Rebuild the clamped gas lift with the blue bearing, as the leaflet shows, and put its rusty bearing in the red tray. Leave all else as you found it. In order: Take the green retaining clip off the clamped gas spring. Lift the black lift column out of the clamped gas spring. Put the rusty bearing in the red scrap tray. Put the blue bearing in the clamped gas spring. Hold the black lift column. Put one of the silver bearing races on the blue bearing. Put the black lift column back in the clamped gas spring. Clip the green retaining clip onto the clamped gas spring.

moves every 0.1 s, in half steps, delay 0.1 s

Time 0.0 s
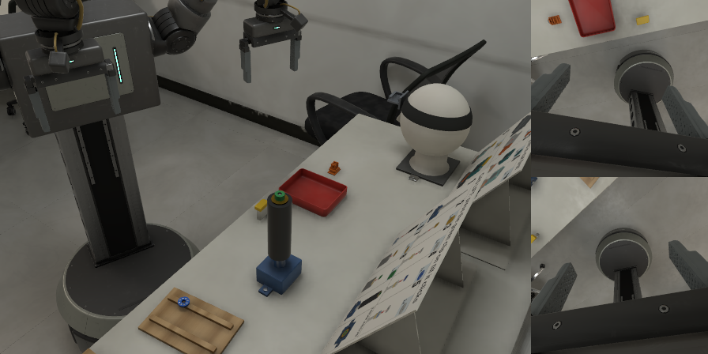C536 R419606443500600500412500452110e373553489 L503620512500600500412500452110e496549576

hold
B504500503
B514500512
B528501524
R507504495 B541501535
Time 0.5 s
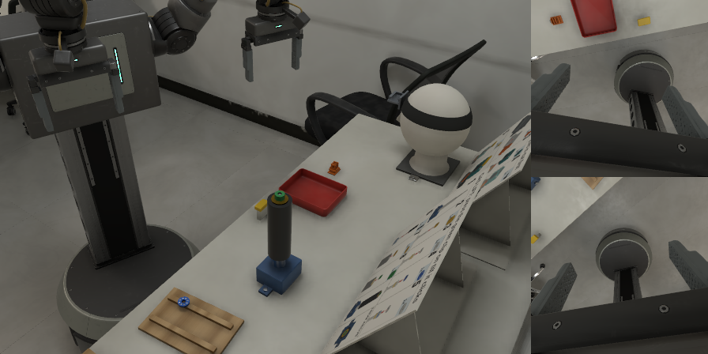C536 R423605441501600500413500451110e375552487 L505619513500600500413500451110e497549575

L509506496 B552502544
B560503550
B565503555
R503498504 B567503555
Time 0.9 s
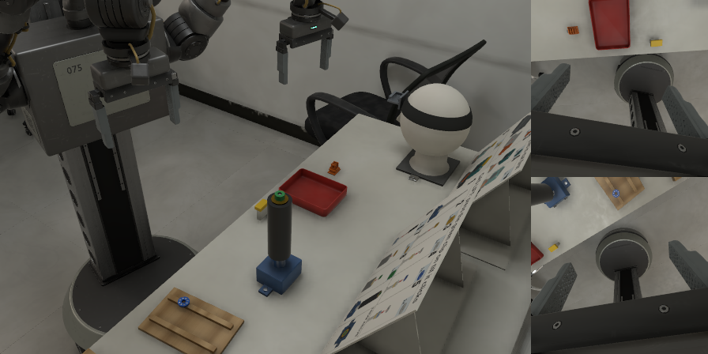C536 R452606430500600500420500440110e396553471 L525620512500600500420500440110e507550574

B563503553
R499500502 B558503549
B547502539
B535501529
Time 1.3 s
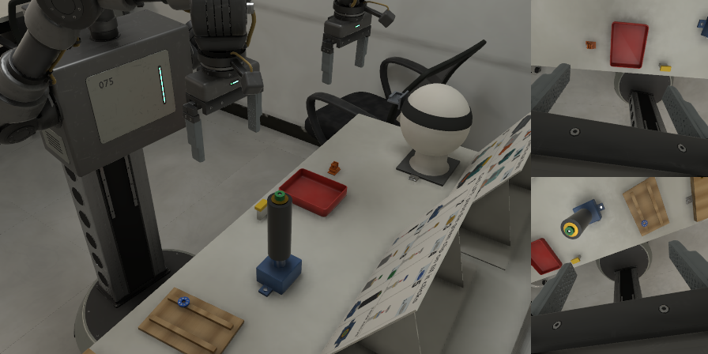C536 R487607422500600500430500429110e425553455 L547620513500600500430500429110e519549572

B521501517
R490494502 L491494500
hold
hold
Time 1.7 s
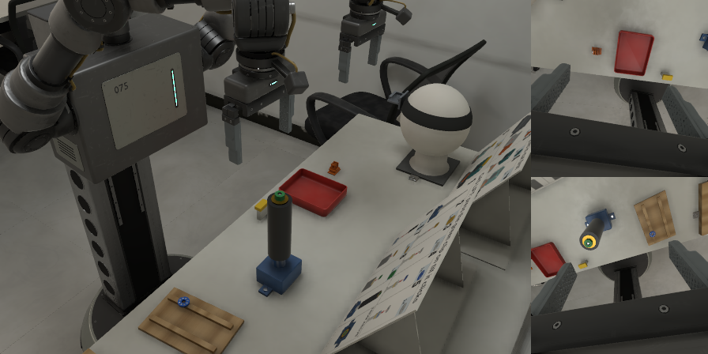C536 R497606421500600500433500426110e437553449 L553620514500600500433500426110e524549572

hold
R503502499
hold
hold
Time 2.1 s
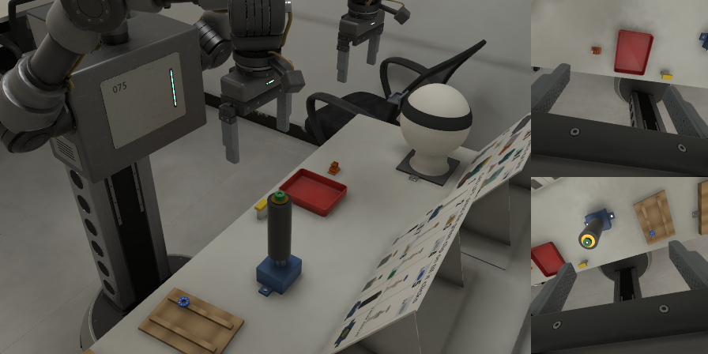C536 R496606421500600500433500426110e437553449 L552620514500600500433500426110e524549572

hold
hold
hold
R490514497500494500460 L491504482500504500460
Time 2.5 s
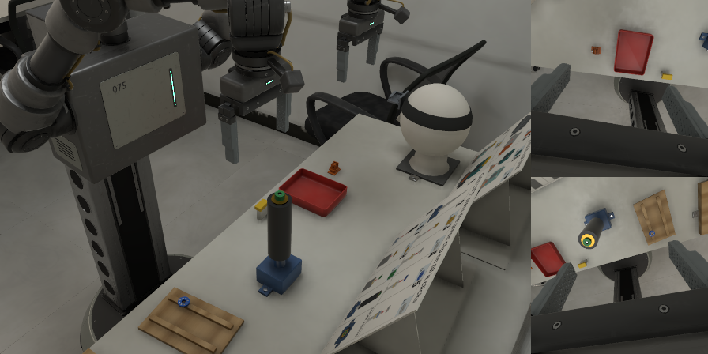C536 R496606421500600500433500426110e437553449 L552619514500600500433500426110e524549572

R477528493500486500460e462484447 L477510462500506500460
R460544487500476500460 L460516437500510500460
R449554481500470500464 L448518420500514500460
R445562481500466500500 L442520411500516500460
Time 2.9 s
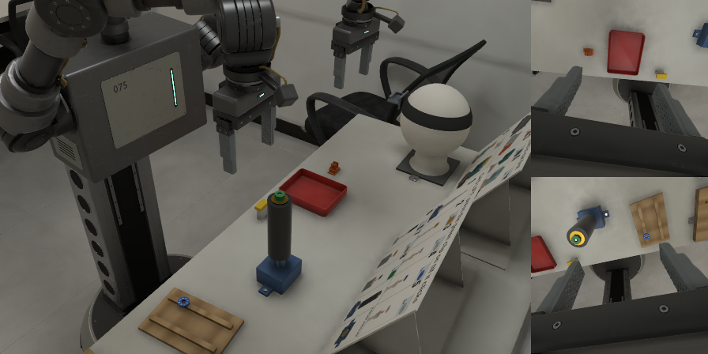C536 R489614419500600500445500417076e427551434 L545622503500600500428500431070e525550564

R444568483500464500500 L443524409500516500470e493502425
R443568485500464500500 L444524407500516500500e487502422
R443566485502466501500 L442524406499514502500e485506419
R446560487502466501500 L440522405499514502500e483510418
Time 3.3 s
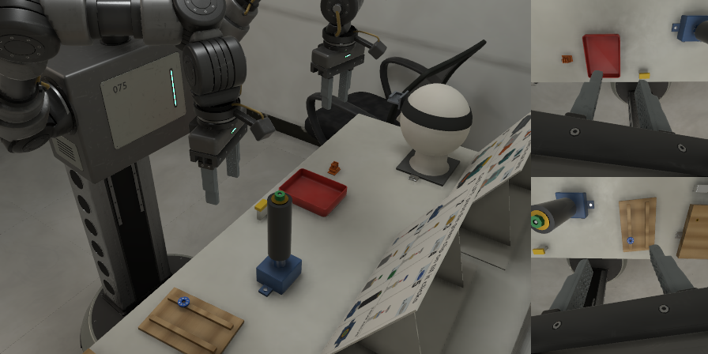C536 R480626416500600499464499407069e417552421 L535626487500600501422501438040e523550552

R453552487502468501500 L441524408500516500500e479512418
R464540491500472500500 L443524409498516499500e475512416
R472532493500480500500 L443524409497516501500e470516416
R484518496500490500500 L444524407497516501500e464520415
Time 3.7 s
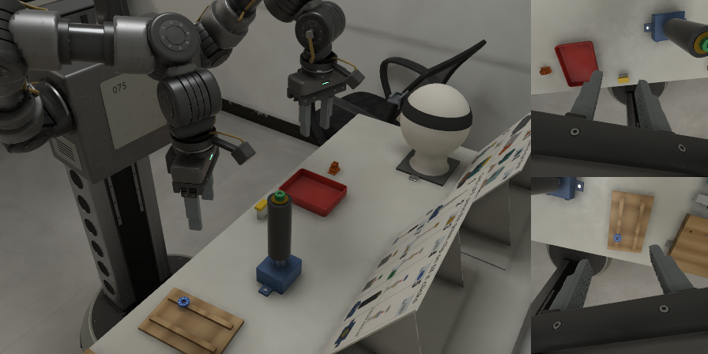C536 R471636413500600500485500401069e408556411 L523631468500600501415500447040e519552534

L445524410500516500500e458522414
R500500500 L448522416500514500500e455522420
R500500500500500500500 L454518426498514499500
L462514441498512499500
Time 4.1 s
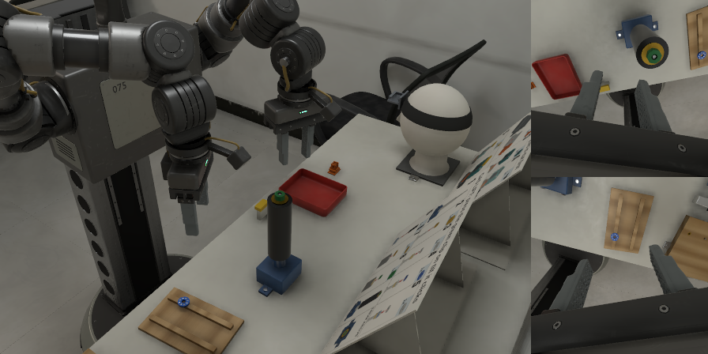C536 R469638413500600500487500401069e407557409 L512636450500600501410500456040e510556517

L471510454498510499500
L484506474
L496504491499502502500
hold
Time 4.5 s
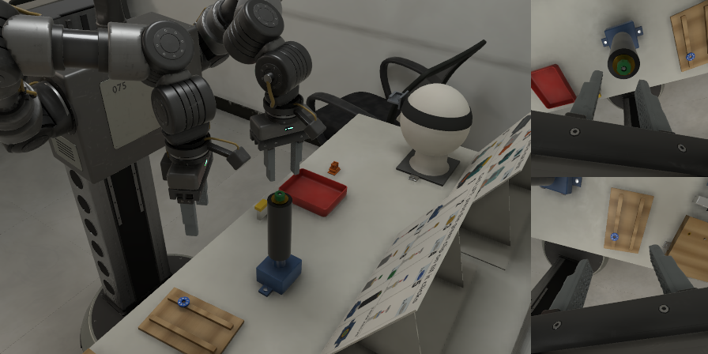C536 R469638413500600500488500401069e406557409 L507638442500600500408500461040e504560508

hold
hold
hold
L495516497
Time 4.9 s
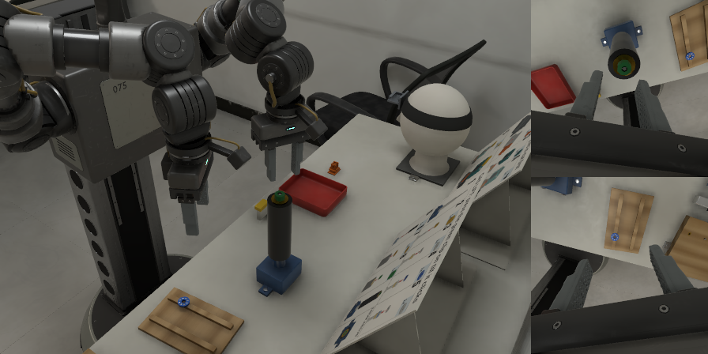C536 R469638413500600500487500401069e406557409 L507638443499600500408500461040e504560508

L491534496
L491550496
L495552497
L496546498
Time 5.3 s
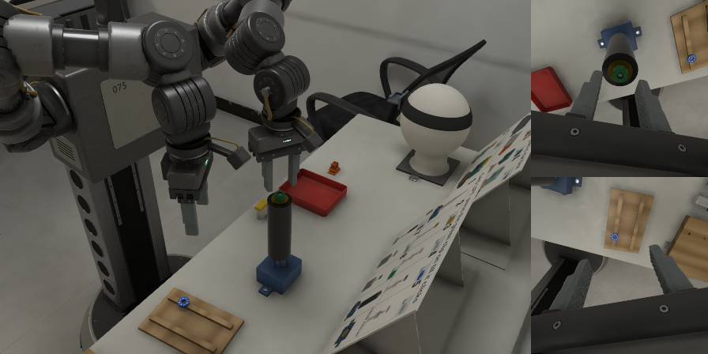C536 R469638413500600500487500401069e406557409 L506645442500600500408500461040e506563506

L500534500
L499518502
L499506502
hold
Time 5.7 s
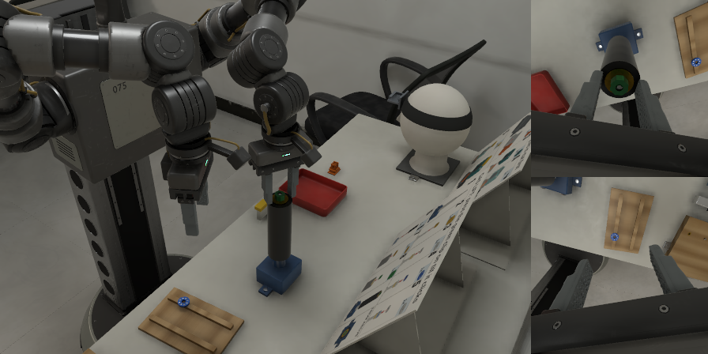C536 R469638413500600500487500401069e406557409 L506651442500600500408500461040e509567505

hold
L500500500501500498460
hold
hold
hold
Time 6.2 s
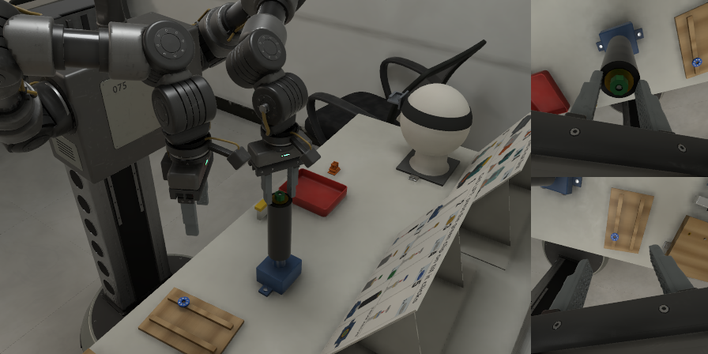C536 R469638413500600500487500401069e406557409 L506651442500600501408500461033e509567505

hold
hold
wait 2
L498478499
L500458500
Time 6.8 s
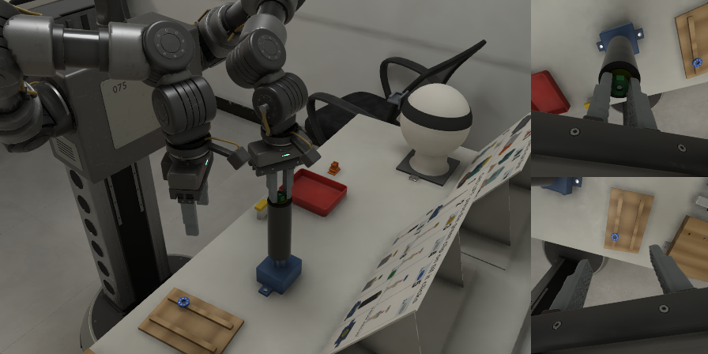C536 R469638413500600500487500401069e406557409 L506651442500600501408501461019e509567505

L508446506498500499500
L520458514
L539484524
R505500503 L556516535
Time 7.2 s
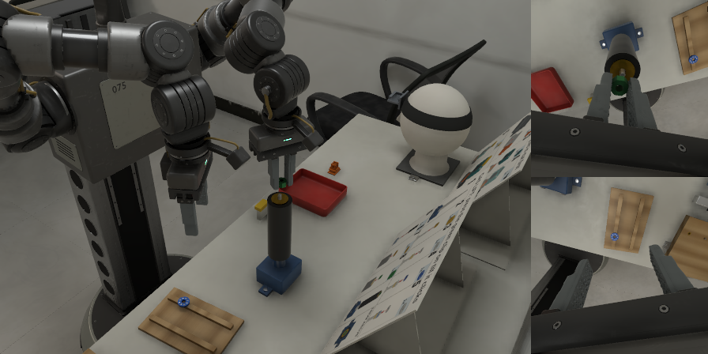C536 R469638413500600500487500401069e406557409 L507643443501600500408501461019e507563508

R518502513 L568546543
R534504526 L573562546
R555504543 L573570546
R570506557 L570574544
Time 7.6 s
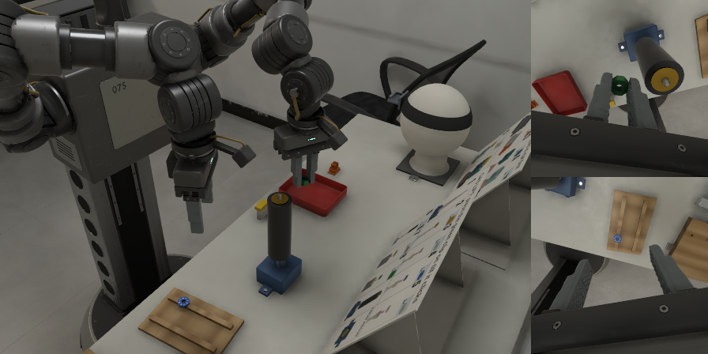C536 R472638415500600500487500401069e410557410 L520650450500600500408500461019e518566514

R581508565e578506550 L564580541
R585508567e580508560 L557586538e559558521
R583508566e579512562 L549592531e561574517
R581510565e576520563 L540600527
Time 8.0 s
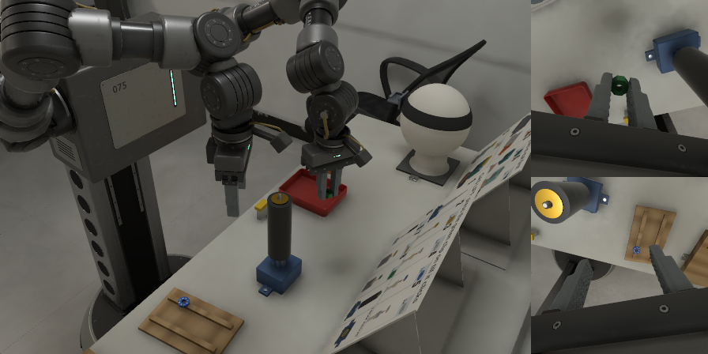C536 R488640427500600500487500401069e425558420 L533666459500600500408500461019e530575519

R573516559e568522556 L532604521
R561526548e558528545 L524606514
R538540530e542530519 L515602510e532584498
R520558514e527534496 L510596507e529586496
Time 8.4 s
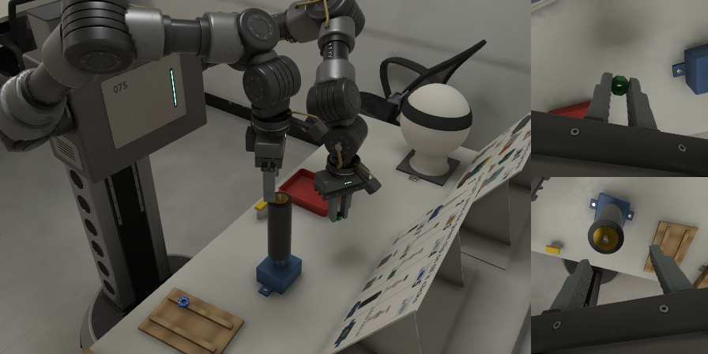C536 R503643440499600500487500401069e439563432 L540687463500600500408500461019e539590519

R507568504 L505584503e517570493
R502568501 L503570499e505548489
R498554499 L498550499
R497538501 L499534502
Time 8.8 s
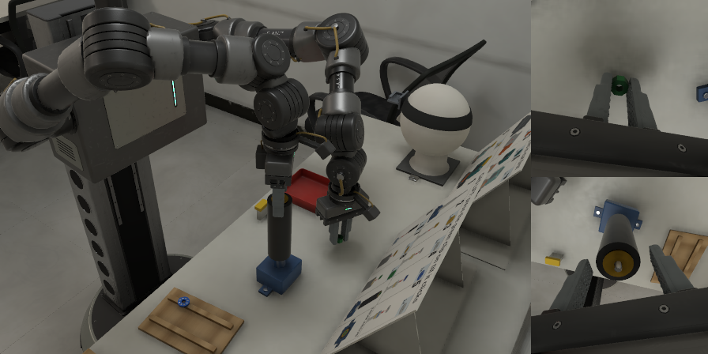C536 R506656441499600500487500401069e444570430 L542705464500600500408500461019e543604518

R499520502 L499516502
hold
L500502500
hold
